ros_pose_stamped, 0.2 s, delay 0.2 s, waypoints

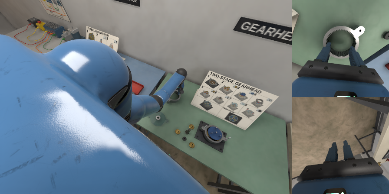R 333 -655 92, 18 -31 -93, 98 16 14, 22. L 605 350 63, 0 0 -100, -76 65 0, 58. Base. Head 52 57. Camera 74 55 852, 34 43 -84, 79 -61 0
right_pose: {position: {x: 0.3326, y: -0.6546, z: 0.0920}, orientation: {x: 0.647, y: 0.740, z: -0.058, w: 0.173}}
right_gripper: {position: 0.0221}
left_pose: {position: {x: 0.6053, y: 0.3501, z: 0.0625}, orientation: {x: -0.418, y: 0.908, z: 0.000, w: 0.001}}
left_gripper: {position: 0.0583}
base: {forward: 0.0000, left: 0.0000, turn_left: 0.000}
head: {pan: 0.910, tilt: 0.991}

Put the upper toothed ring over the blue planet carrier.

right_pose: {position: {x: 0.3328, y: -0.6542, z: 0.0918}, orientation: {x: 0.648, y: 0.740, z: -0.055, w: 0.172}}
left_pose: {position: {x: 0.6027, y: 0.3505, z: 0.0476}, orientation: {x: -0.418, y: 0.908, z: 0.000, w: 0.001}}
base: {forward: 0.0000, left: 0.0002, turn_left: 0.000}
